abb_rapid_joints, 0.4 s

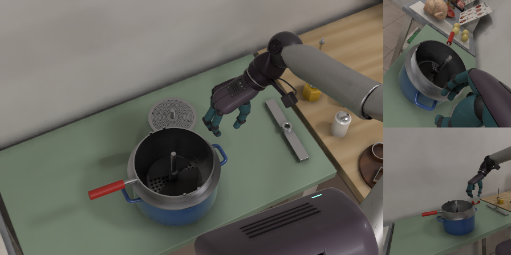R joints 40 57 68 84 -11 68 -84, 525 108 163, -4 5 -100, -21 98 6, 34, tips 15 22 125, 24 71 126, 6 71 125, -10 40 66, -21 39 60. Torso joints 722. Camera -263 298 1364, 55 -8 -83, -12 -99 1
MoveAbsJ [40.4,56.7,68.2,83.6,-11.3,67.9,-83.5], vmax, fine, tool0;
g_MoveTo 34.0;
Set_thumb [14.9,22.4,124.6];
Set_index [23.8,71.3,125.5];
Set_middle [6.4,71.4,125.0];
Set_ring [-9.7,40.0,66.0];
Set_little [-21.1,38.8,59.9];
Set_torso [722.1];

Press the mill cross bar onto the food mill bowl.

MoveAbsJ [43.3,65.8,64.7,71.6,-15.8,77.2,-95.2], vmax, fine, tool0;
g_MoveTo 33.8;
Set_thumb [15.0,22.8,124.2];
Set_index [23.6,71.2,125.4];
Set_middle [6.4,71.1,124.9];
Set_ring [-9.7,40.0,65.8];
Set_little [-20.8,38.6,60.0];
